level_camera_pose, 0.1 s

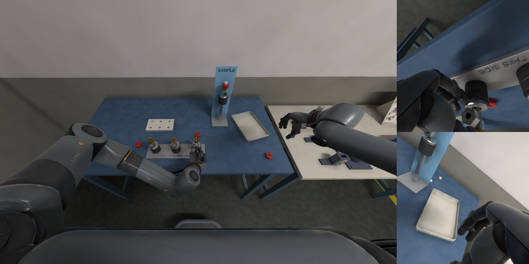R 400 473 376, -1 100 0, 0 0 100, 43, tips 16 17 123, 26 77 124, 6 76 124, -13 40 67. L -10 604 357, -1 0 100, -44 -90 -1, 35, tips 17 -21 123, 26 -73 125, 6 -73 124, -13 -40 66. Base. Head 0 52. Camera 696, 0 79 62, 100 0 0
R600618344499600500500500600043t500500500i500500500m500500500r500500500 L497651339499500600456410499035t500500500i500500500m500500500r500500500 B500500500 E500500

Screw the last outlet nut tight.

Rt500499500r500500499 L497651339500499600421438499036m500501500
